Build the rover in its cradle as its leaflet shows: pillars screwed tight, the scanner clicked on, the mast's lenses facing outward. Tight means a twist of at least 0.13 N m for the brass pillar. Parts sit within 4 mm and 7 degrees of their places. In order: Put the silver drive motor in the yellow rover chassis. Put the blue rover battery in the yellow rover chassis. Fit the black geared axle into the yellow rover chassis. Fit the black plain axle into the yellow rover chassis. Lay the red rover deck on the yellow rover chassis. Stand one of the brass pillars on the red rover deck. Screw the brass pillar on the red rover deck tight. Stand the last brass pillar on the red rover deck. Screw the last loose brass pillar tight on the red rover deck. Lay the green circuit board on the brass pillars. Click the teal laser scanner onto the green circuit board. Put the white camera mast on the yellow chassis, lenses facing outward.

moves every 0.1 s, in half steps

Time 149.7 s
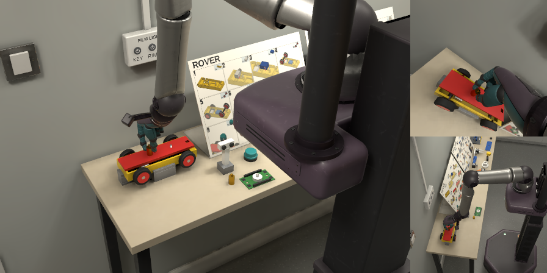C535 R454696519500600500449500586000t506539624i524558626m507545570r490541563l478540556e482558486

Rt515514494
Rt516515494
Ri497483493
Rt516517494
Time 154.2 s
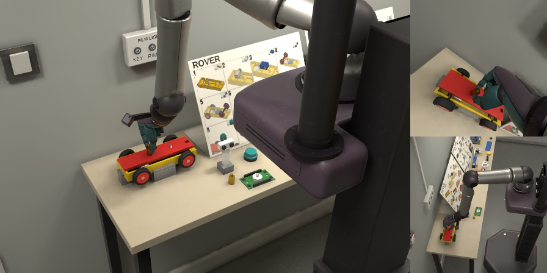C535 R454696519500600500449500586004t515534624i515561625m506544571r490540563l479539557e482558486

Ri503484495m500500497l501501498
Rt502515495i503483494m500500497r500500497l501501498
Ri503482494m500500497r500500497l500500498
Rm500500497l500500498
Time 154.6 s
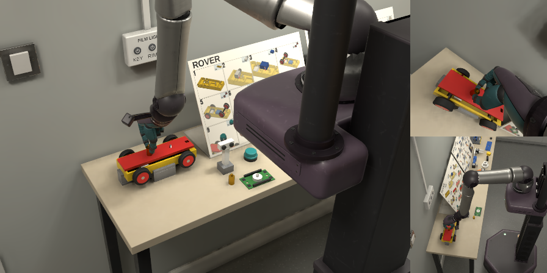C535 R454696519500600500449500586003t515534624i516561625m506544568r490541560l479541554e482558486

Rm500500497r500501497l500500498
hold
Rm500500497l500501498
hold
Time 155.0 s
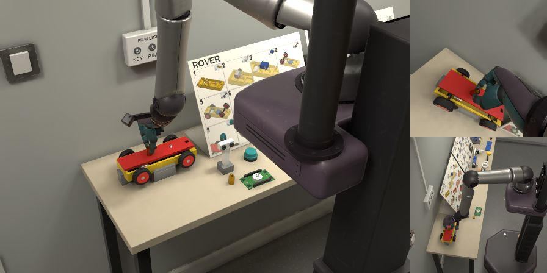C535 R454696519500600500449500586003t515534624i515561626m506544565r491541557l479541552e482558486

Rm500501498r499501499
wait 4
Rt501511497i502489497m500500501r500500501l500500501
Rt500497500i500503500m500500502r500499502
Rt499495500i501505500m500500503r500499503l500499502
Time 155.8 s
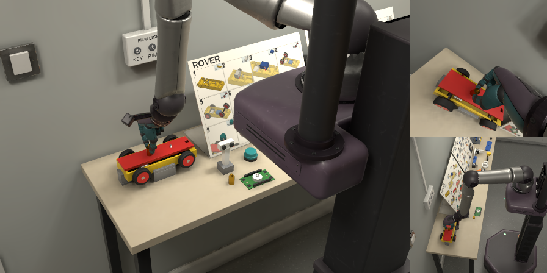C535 R454696519500600500449500586005t515534624i516562626m507545563r490542557l478542552e482558486

Rt495496500i505503500l501499502
Rt490500500i509499500m500500502r500500502l501499502
Rt488505500i511495500m500499502r500500502
Rt491507500i508493500l500500501
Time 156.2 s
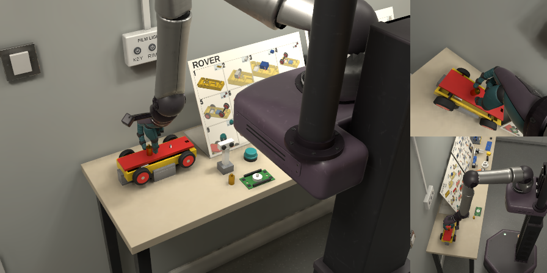C535 R454696518500600500449500586007t506532624i524564626m507545566r490541560l479540554e482558485

Rt500510500i502491499m500500502l500500501
Rt508514498i495486496r500500501
Rt513516497i493483494
Rt514509498i494487495l501500501
Rt514509497r500500501
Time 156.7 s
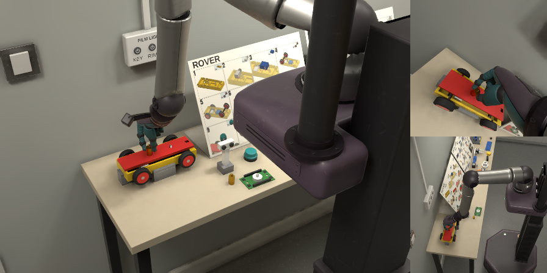C535 R454696519500600500449500586000t505540624i526558626m507545568r490541561l478540555e482558485

Rt514510496i495487494m500500501
Rt514512496i495486494
Rt514513495i495485493
Rt515514494
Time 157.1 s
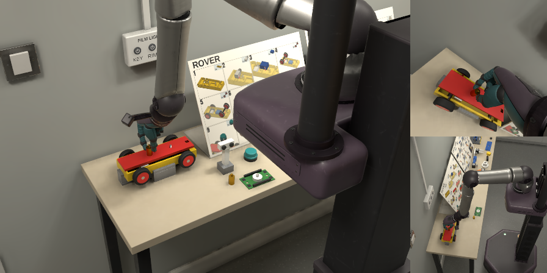C535 R454696519500600500449500586000t505539623i522559626m507545569r490541562l479540556e482558486

Ri497483493
Rt515515494
Rt514516494
Rt508496501i497502500
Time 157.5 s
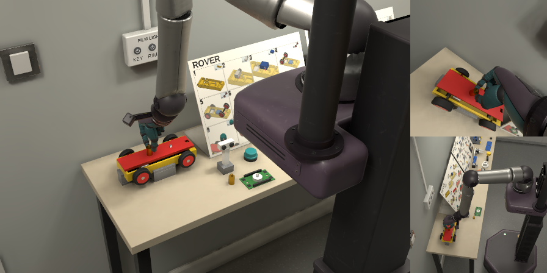C535 R455696519500600500449500586000t509538623i518559625m507545569r490541562l479540556e482558486

Rt507493501i497506500
Rt506492501i498507500
Rt500495500i502503500
Rt492499500i508500500
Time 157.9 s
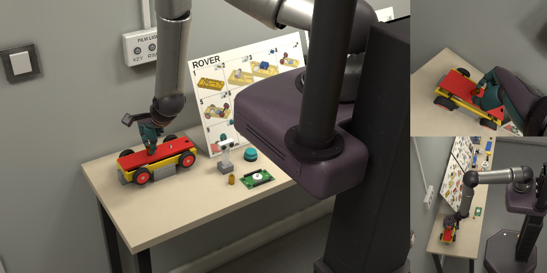C535 R454696518500600500449500586010t516530624i516566625m507545569r490541562l479540556e482558485

Rt487504500i511496500
Rt488506500i511494500
Rt495508500i505492500
Rt505512499i498488498
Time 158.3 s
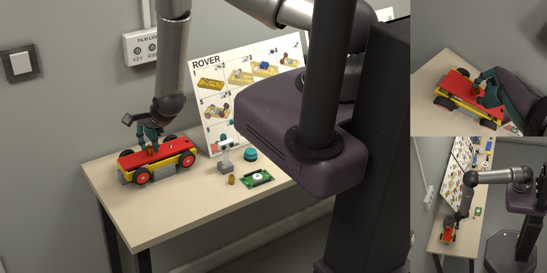C535 R454696518500600500449500586004t503534624i528561626m507545569r490541562l479540556e482558485

Rt512516497i493483495
Rt515511498i493486495
hold
Rt514510497
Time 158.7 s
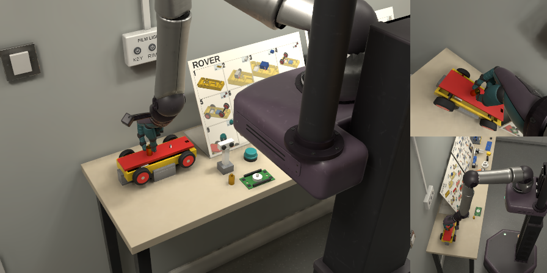C535 R454696518500600500449500586000t505539624i525558626m507545569r490541562l479540556e482558486

Rt514511496i495486494
Rt514513495i495485493
Rt515514495
Rt515515494i497484493
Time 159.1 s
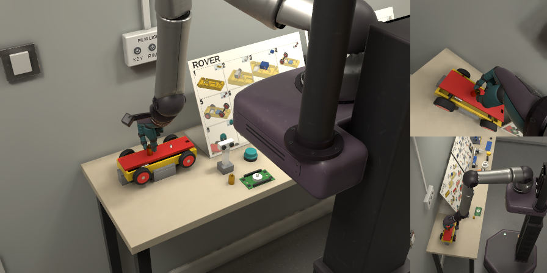C535 R454696519499600500449500586000t505538623i521559626m507545569r490541562l479540556e482558486

hold
hold
Rt509515494
Rt507508497i500489496
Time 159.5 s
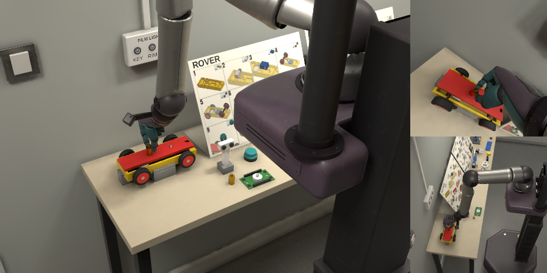C535 R455696519500600500450500586000t510539623i517560626m507545569r490541562l479540556e482558486

Rt506496500i498501499
Rt507491501i498506500
Rt506492501
hold
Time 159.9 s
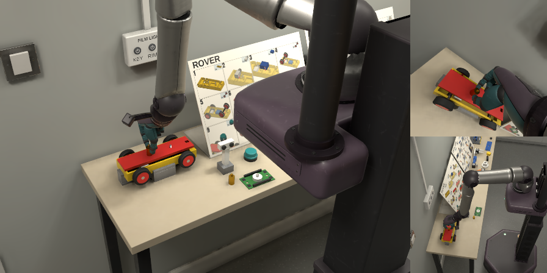C535 R454696518500600500449500586009t516531624i515565626m507545569r490541562l479540556e482558485

hold
Rt499499500
Rt499500500
Rt499499501m500500502r500500502l500500501
Rl500500502
Ri500498500m500499505r500499504l500499503
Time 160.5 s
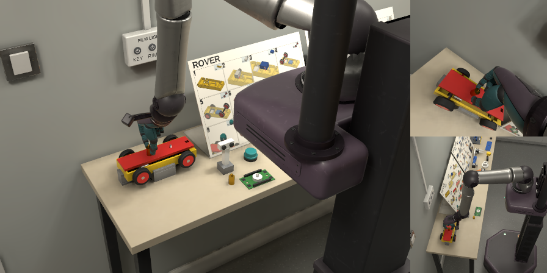C535 R454696518500600500449500586011t515529624i515566626m507545570r490541564l479540557e482558485

Rt500505500i501494500
hold
Rt500506500i500498500
Rt500505500
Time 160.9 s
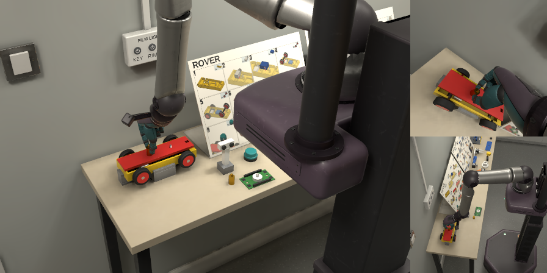C535 R454696519500600500449500586005t515533625i515563626m507544574r490540566l479539559e482558486

Rt500504499i501493498r500500499
Rt501509497i502486496m500500497r500500498l500500498
Rt502515494i504480493r500500497
Rt502516494i504480493m500500497r500500497l501500497
Rt502516494i503480493m500500497r500500497
Rm500500497r500500497l501501498
